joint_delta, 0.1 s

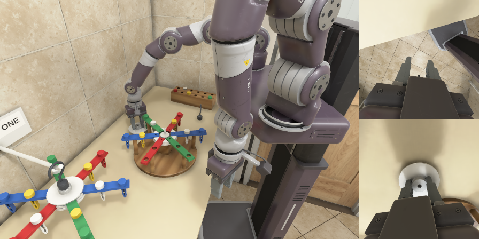R joints 3 79 14 53 -1 34 59, 555 -218 827, 0 -1 -100, -88 -47 1, 35. L joints 30 21 32 138 0 -11 -75, 221 282 986, -1 -1 -100, -71 -70 1, 38. Torso joints 845. Base. Camera 337 657 1465, 0 -83 -56, -100 -1 1

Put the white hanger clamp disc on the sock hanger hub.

R502530459449509563491466 L499500500499500501500500 B500500500
